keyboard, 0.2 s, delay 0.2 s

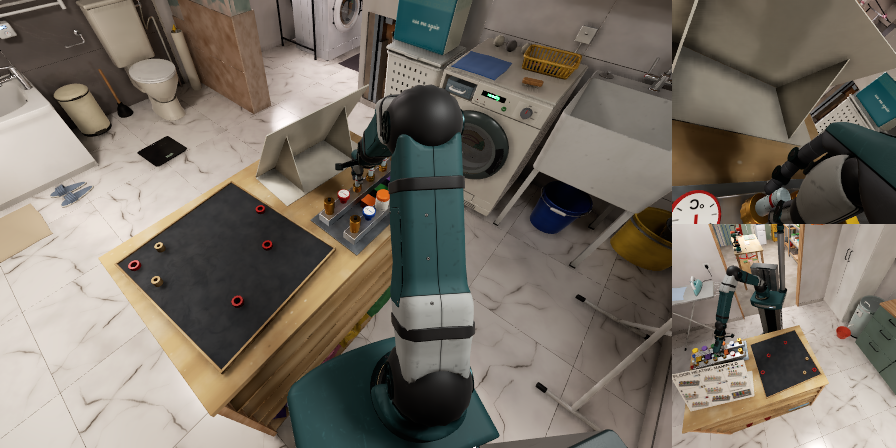R 69 674 718, 0 100 0, -7 0 100, 0, tips 7 37 125, 24 55 125, 7 45 69. Base. Head -18 52. Camera 778, 0 79 62, 100 0 0

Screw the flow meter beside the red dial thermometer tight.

> thumb 1 2 -2
